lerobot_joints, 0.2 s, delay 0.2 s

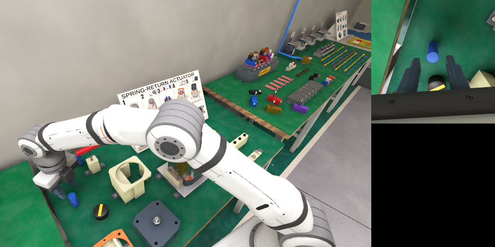R joints -45 50 66 0 64 5, 539 477 836, -1 -1 -100, 64 -77 0, 38. Torso joints 393. Base. Camera 59 390 1451, 61 -46 -65, -54 -84 8
{"j1.pos": -44.8, "j2.pos": 50.0, "j3.pos": 66.5, "j4.pos": 0.1, "j5.pos": 64.1, "j6.pos": 5.0, "grip.pos": 34, "t1.pos": 392.7, "forward.pos": 0.0, "left.pos": 0.0, "turn_left.pos": 0.0}

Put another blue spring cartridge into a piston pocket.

{"j1.pos": -44.9, "j2.pos": 52.1, "j3.pos": 67.6, "j4.pos": 0.1, "j5.pos": 60.9, "j6.pos": 5.1, "grip.pos": 34, "t1.pos": 392.7, "forward.pos": 0.0, "left.pos": 0.0, "turn_left.pos": 0.0}
